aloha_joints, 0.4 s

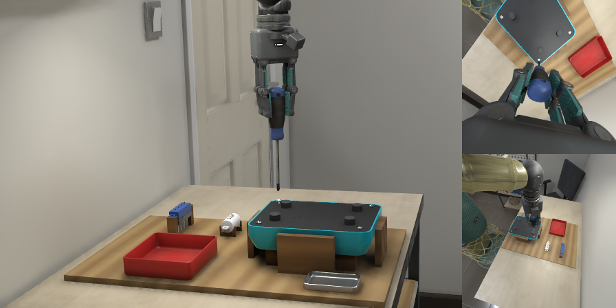R joints 150 19 43 101 -35 -71 109, 676 -39 1131, 0 0 -100, 88 47 0, 31. Torso joints 526. Base. Camera 395 1362 1339, 25 -95 -20, -97 -25 -4
[2.611, 0.328, 0.754, 1.756, -0.619, -1.236, 1.904, 0.28, 0.526, 0.000, 0.000, 0.000]

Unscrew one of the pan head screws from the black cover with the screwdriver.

[2.695, 0.235, 0.618, 1.757, -0.476, -1.164, 2.424, 0.00, 0.526, 0.000, 0.000, 0.000]
